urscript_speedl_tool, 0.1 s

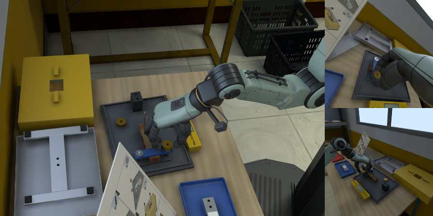R 82 875 665, 0 100 -1, -100 0 3, 32, tips 20 31 149, 31 81 150, 8 82 149, -13 49 78. Base. Camera 951, 6 74 67, 100 -8 0

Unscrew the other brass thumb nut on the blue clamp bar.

speedl(in_tool([0.003, 0.003, 0.000, -0.02, 0.00, 1.39]), a=5)
rq_move(187)
set_thumb([0.000, 0.000, 0.000])
set_index([0.000, 0.000, 0.000])
set_middle([0.000, -0.001, 0.010])
set_ring([0.000, 0.000, 0.000])
set_base([0.000, 0.000, 0.00])
